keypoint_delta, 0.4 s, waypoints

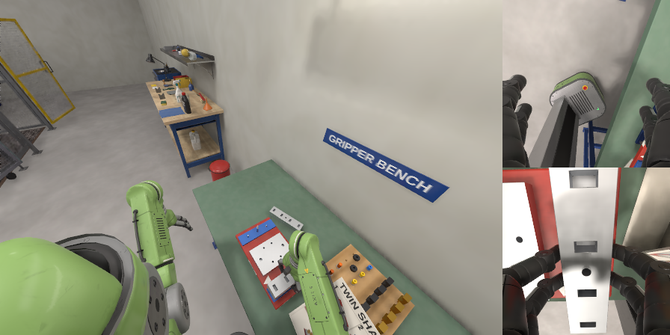R 158 749 231, 0 100 0, 51 0 -86, 43, tips 18 -29 146, 18 30 146, -18 30 146, -18 -29 146. L -321 642 337, 0 100 0, 76 0 66, 126, tips 18 74 147, 18 -74 147, -18 -74 147, -18 74 147. Base. Camera 887, 0 64 77, 100 0 0

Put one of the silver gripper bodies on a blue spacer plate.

R500508499509499488493499514t500530488i500457479m500457479r500542480 L500500500 B500500500
